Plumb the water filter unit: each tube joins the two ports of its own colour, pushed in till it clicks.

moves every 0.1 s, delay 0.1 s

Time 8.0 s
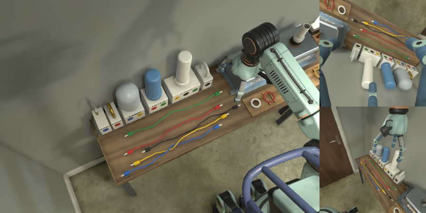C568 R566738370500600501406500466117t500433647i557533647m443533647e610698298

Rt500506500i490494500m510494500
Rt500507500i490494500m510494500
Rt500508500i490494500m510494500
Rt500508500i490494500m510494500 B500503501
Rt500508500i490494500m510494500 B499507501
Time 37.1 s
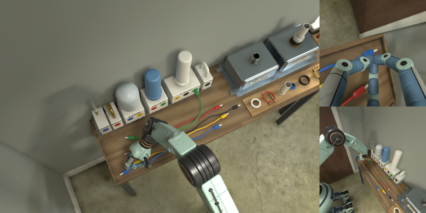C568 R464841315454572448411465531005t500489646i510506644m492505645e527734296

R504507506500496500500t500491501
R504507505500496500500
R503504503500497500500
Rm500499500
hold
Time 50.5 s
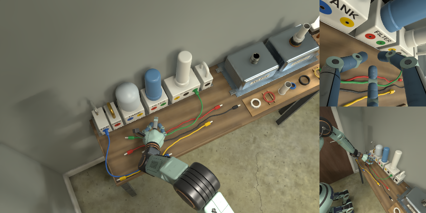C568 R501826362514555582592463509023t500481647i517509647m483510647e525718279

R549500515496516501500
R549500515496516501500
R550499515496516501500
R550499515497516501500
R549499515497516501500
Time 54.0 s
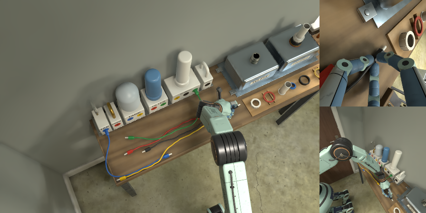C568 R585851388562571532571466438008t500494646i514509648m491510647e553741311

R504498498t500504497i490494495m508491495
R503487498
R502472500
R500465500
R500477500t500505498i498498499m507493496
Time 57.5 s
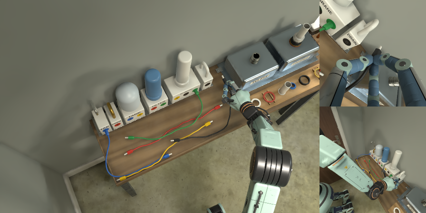C568 R570812399464543583571455554002t500493646i507504644m491508647e575718295

R483548507495497498500
R486547504495498498500
R489543502496498498500m508493495
R492536501497499498500t500507497i496497498m509492495
R495521500t500505497i497498498m508493495
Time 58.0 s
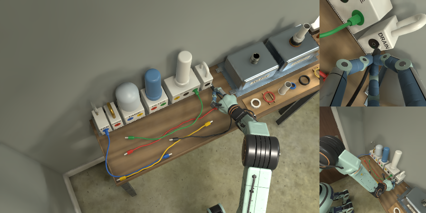C568 R563837401463551577567457561002t500493646i507504644m491508647e573732307

Rt500501500i503502502m501497499
R500500500t500504498i499499500m506494497
Rt500506497i496498498m508493495
Rt500508496i494496497m509492494
Rt500506497i496497498m508493495
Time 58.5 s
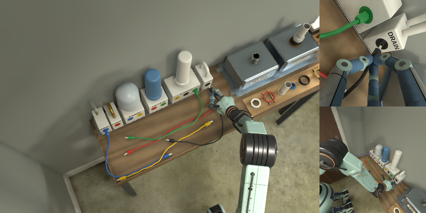C568 R563838401463551577567457561001t500493647i506504644m492507647e573733307

Ri498498499m507494496
R500500501
R498500504
R497500506
R497500506501500501500
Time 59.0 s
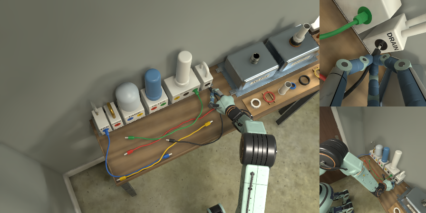C568 R562838403463551578567457561002t500493647i506504645m492507647e573734308

R497500505
hold
hold
R499501501504499502500i497498498m508493495
R498502501508499503500
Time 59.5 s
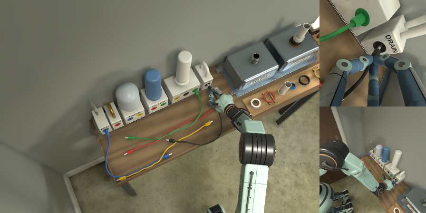C568 R561838404461546580568456559002t500493647i506504645m492507647e573735309

R498502501509500504500t500506497
R498501502509500504500t500507496i496497497m509493494
R496501506t500508496i495496497m510492494
R494501511502500501500t500509495i494496496m511491493
R492500514i493495496m512491492
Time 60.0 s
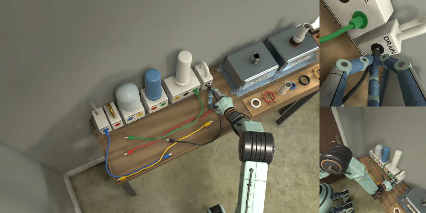C568 R560839405460538584570453554000t500493646i506504644m492507647e574740311

R491499515t500510495
R489499518t500506498i498498499m507494496
R489501519
R490500519
R491501517i497498498m508494497
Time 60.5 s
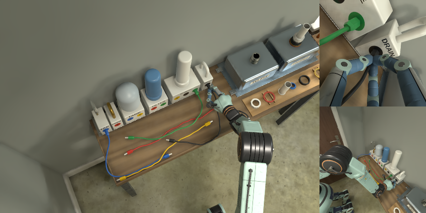C568 R560839407460538584570454554001t500493646i506504644m491506645e573741312

R493501512t500507497i496497498m510494497
R496501506t500508496i495497497m511493496
R498501500t500509496i494496497m512493495
R500501496t500510495i493496496m513492494
R500501496t500511494i492495495m514492492
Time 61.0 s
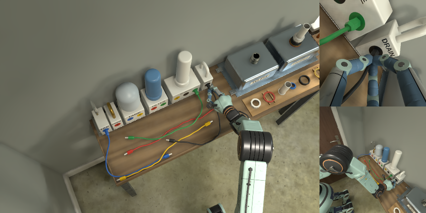C568 R560839406460537584570453554000t500492647i505504644m491506646e573740312

R500501497t500512493i492495494m515491491
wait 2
Rt500510495i494496496m512492493
Rt500501497i501500499m505497496
Rt500492499i509504502m495502499
Rt500489500i512506503m492504500
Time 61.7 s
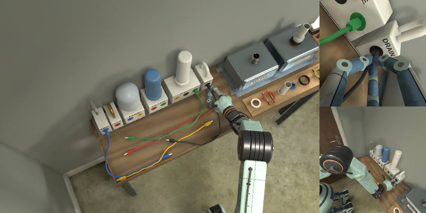C568 R560839406459536584570453554004t500490646i506504644m490507646e573740312

R501500497t500489500m492503500
Rt500494501m493502501
Rt500498500m498501501
hold
Rm501500500
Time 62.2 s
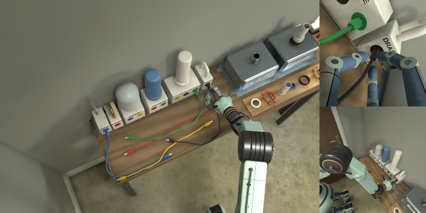C568 R560839405459537584570453554023t500481647i516510647m483510647e574740311

hold
R500494497
R502484492
R498477485499496499500
R490477477497490498500
R484482472495486497500
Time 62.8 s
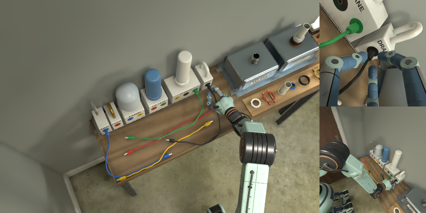C568 R558830399454539580565453560023t500481647i516510647m483510647e574731306

R481487470494484496500
R480492471495483495500
R481495474496483495500
R482498475496483495500
R482499473496483494500
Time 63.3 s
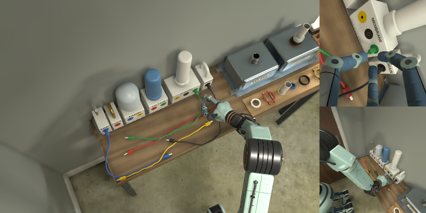C568 R547826383437550560539455580023t500481646i516510647m483510647e573722299

R481499472496483494500
R480499473496483495500
R480500473497483495500
R481500473497484494500
R481500473496484494500
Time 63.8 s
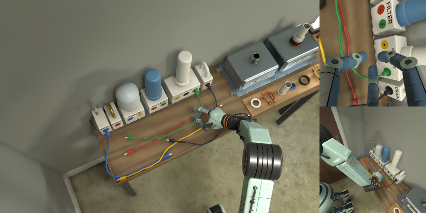C568 R538826368429560538511457589023t500481646i516510647m483510647e569718295

R481501474496483494500
R482503476496483495500
R483506478496484495500
R485513479497487495500
R485522479499491497500
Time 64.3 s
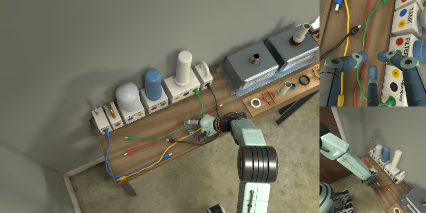C568 R528829354429569512479463591023t500481646i516510647m483510647e565717294

R487530481499494498500
R489536484499495498500
R493529490500496498500
R497514496
R500503499
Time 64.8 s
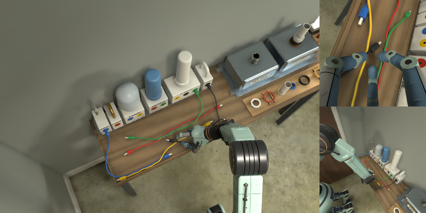C568 R522844345431572504468465588023t500481646i516510647m483510647e562723300

hold
hold
hold
R494503501500494500500t500504500i497498500m503498500
R488507502500489500500t500503499i496497498m504497498
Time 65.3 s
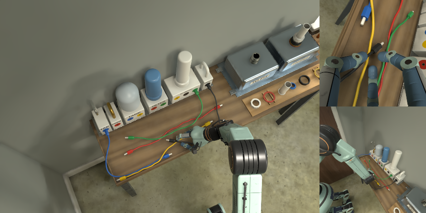C568 R521845345431572500463465586020t500482647i516509647m484509647e561724300

R487509503500488500500t500503500i497499500m503498500
R489509502500490500500t500503499i495497498m505497498
R494509501500495500500t500499501i501501501m499501501
R497509500t500503499i496498498m504498498
R498507500t500503501i498499501m502499501
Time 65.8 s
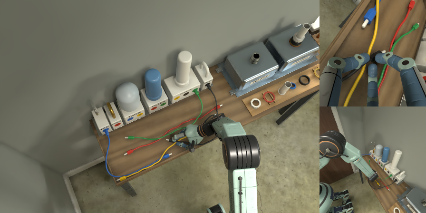C568 R517850346431572491453465581014t500484646i512507646m488507646e559731305

R499503500t500504500
R500502500t500503501i501500501m502499501
R500503500t500504500i502501500m503498500
Rt500504500m504497500
R499503501t500505500
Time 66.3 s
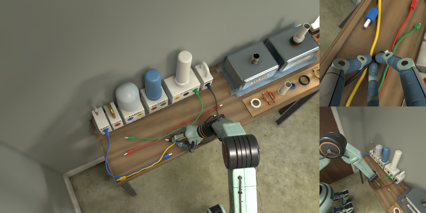C568 R517850346431572492454465581008t500490647i513507646m491507647e559731305

Rt500505500m504496500
R499501501t500503498i496497498m504496497
R499494501t500508496i490494496m510492494
R499484500t500512493i485491493m515489490
R500473500t500509495i492495496m511491493
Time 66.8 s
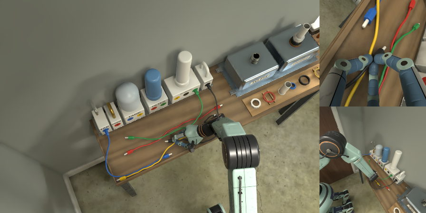C568 R516847346431572492454465581001t500492647i506503644m492507647e559729304

R500469499t500506498i499499500m507493496
R500480500
hold
Rt500506497m508493495
R500500500t500507497i499499500
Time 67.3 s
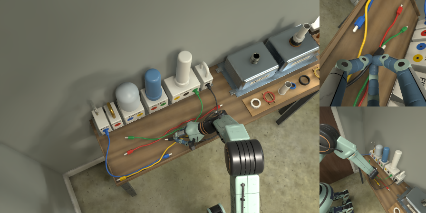C568 R516839346431572492454465581001t500492647i505503644m492507648e559723299

hold
R501499500500501501500
R506494501500507501500
R511488501500514502500
R514485501500518503500
R514485502500518503500
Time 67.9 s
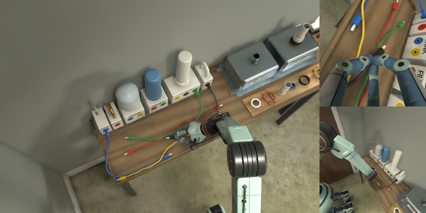C568 R520834347429570505470464588001t500492647i505503644m492507648e562718295

R513488504501518503500
R513491506501518503500
R515494509500518502500
R515496513501518502500m509492495
R516501517501518502500
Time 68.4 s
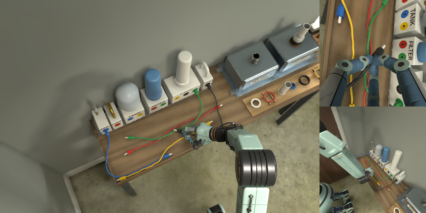C568 R527829351430566527500462593001t500492647i505503644m492507648e564713289

R516504521501518502500
R514506524502518502500i498499499
R512508525502518503500t500508496i498498499
R509510527502518502500t500509495i496497498m511491493
R505510530502518501500t500510495i495497497m512490492
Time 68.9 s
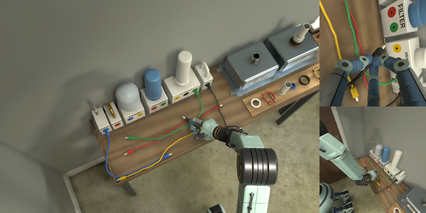C568 R536833366443562554536461584000t500492648i505503644m492507648e565717293

R500510532502518502500t500511494i494496496m514490491
R497511534503518502500t500512494i494496496m515489491
R495512534503518501500t500513493i493496495m516488489
R494511532503517501500
R496507520502511501500
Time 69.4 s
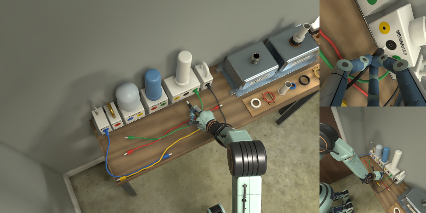C568 R536838383460558571561459568000t500492647i503502643m493507648e558725300

R498502507
Rt500511494i495497497m514489491
Rt500508496i499499499m510492494
Rt500507497i500500501m508493495
hold
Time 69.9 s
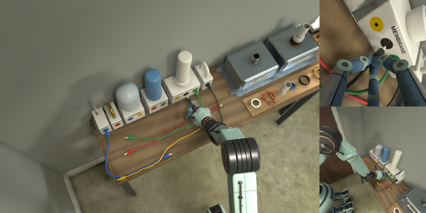C568 R535839387464557574565459563000t500492647i504502643m493507648e557726301

hold
Ri499499499
hold
R500501502
R500501505
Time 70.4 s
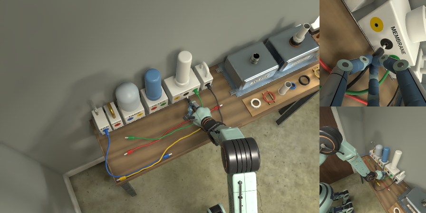C568 R535839387464557574565459564000t500492648i504503644m492507648e557726301

R499501506i499499500m509492495
R498500506
R497500506
R497500505t500508496
hold
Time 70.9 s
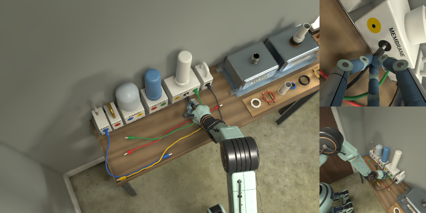C568 R534840390464557574565459564000t500492648i504503644m492507648e557727302

Ri499499499m510492494
Rt500509495i497498498m511491493
Rt500511494i496497497m512490492
R500500501502500501500t500512493i494496496m514489490
R500501501506500503500t500513493i493496496m516488490
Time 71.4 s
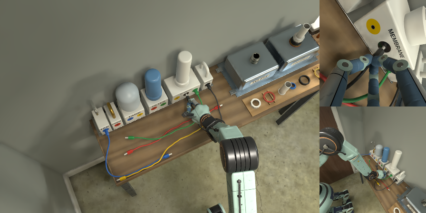C568 R534839390464556574566459563000t500492648i503502643m493507648e557727302

R500501502510500505500t500514493i492495495m517488489
R500501502513500506500
R499501503512500505500
R497500508507500503500
R494499513
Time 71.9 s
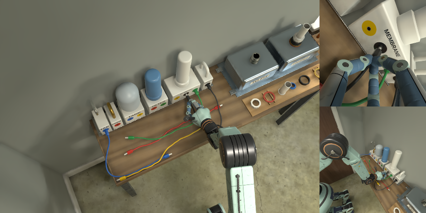C568 R533839392460539583569454555000t500493648i503503643m493507648e557734307

R493500514
R491499517m516488489
R489500521
R489500521
R489500521
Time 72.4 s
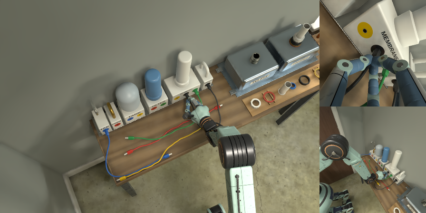C568 R533839394461540583570454555000t500493647i503502643m492506647e556735308

R490501518
R492501513
R495501507
R498501501
R500501498
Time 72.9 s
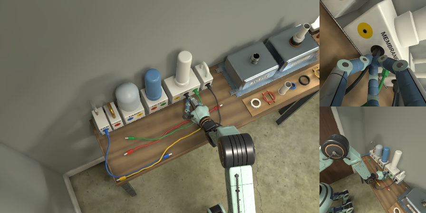C568 R533839393460539583570454555000t500493648i502502643m492506647e556735307

R500501498
R500501500500499500500
hold
R499500500
Rt500513493i494496496m516489490
Rt500505496i500499499m509494494
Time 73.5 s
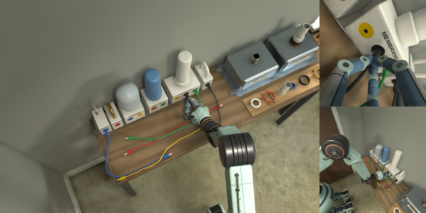C568 R533839393460539583569454555000t500493648i502502643m492506647e557734307

Rt500495498i509504502m498500498
Rt500489499i514507503m492504499
Rt500489499i515508504m491504499
Rt500491500i509505502m490503500
Rt500497500i503502501m494502500
hold
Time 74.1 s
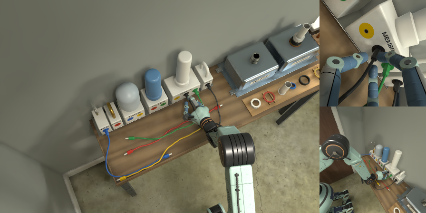C568 R533839392460539583569454556023t500480646i517510646m483510646e557735307

hold
Rm500499501
R501496498
R503486493m501499501
R504479489499503500500
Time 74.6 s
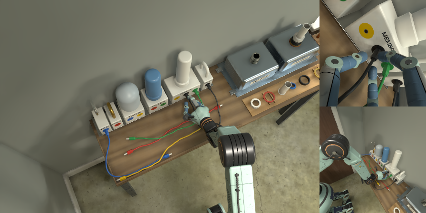C568 R533838392460539583569454556024t500480647i516510647m482510647e557732306

R502481487498510500500
R499487487496515499500
R498490487495517499500
R499490486495518499500
R499491484495518498500
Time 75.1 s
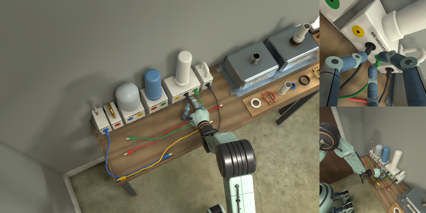C568 R534830385479544587580456541023t500481646i516510647m483509647e550721295

R498493484495518499500
R498495486496518500500
R499496488496518501500
R499497490495518501500
R499498491495518502500
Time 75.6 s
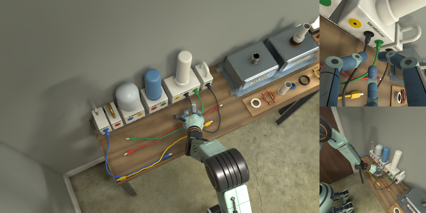C568 R534826377509552585590458516023t500481646i516510647m483509647e542716287

R499499491496518502500
R499499490496518502500
R500499490495518502500
R500499490495518502500
R499501490495518503500
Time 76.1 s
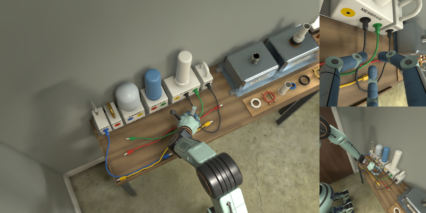C568 R535826372533560573592462489023t500481646i516510647m483509647e537716284

R499502490496518502500
R499502491496518502500
R500503492495518502500
R500503493495518502500
R499507491496517502500
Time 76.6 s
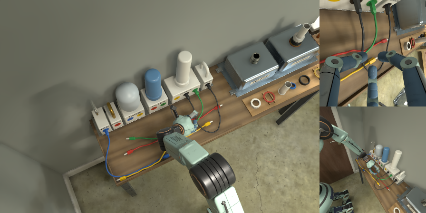C568 R535827366552567553585464462023t500481646i516510647m483509647e533719286

R499516486497514502500
R500525483498511502500
R501534483498509502500
R501534487499507502500
R500520493
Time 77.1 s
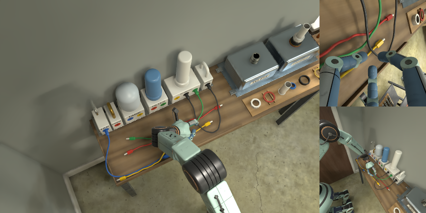C568 R535842357560571536575465444023t500481646i516510647m483509647e528727291

hold
hold
hold
R504508503498501502500m502499499
R508516505498501503500t500504499i495497498m507497497
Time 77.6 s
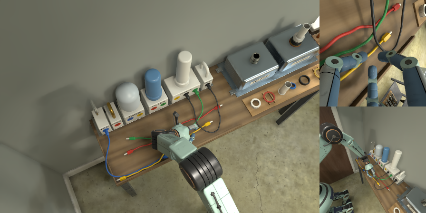C568 R535844356559572536575466444023t500481646i516510647m483509647e528729292

R509516505499500502500t500504500i497498500m504498499
R507511504t500503499i496497498m504498498
R509506506t500501501i500500501m500500501
R513502508t500503499i496498499m503498499
R514500508t500507497i492495496m508495496
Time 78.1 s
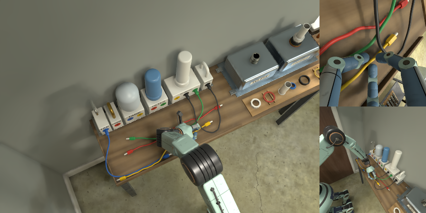C568 R540850360558574534576467444014t500485646i513507646m487507646e530732296

R514500508i491495496
R514500509t500507497i491495495m510495495
R514500509t500495503i505503504m494504504
R515500508t500498501i501501501m499501501
R513501508t500502499i496498498m504498498
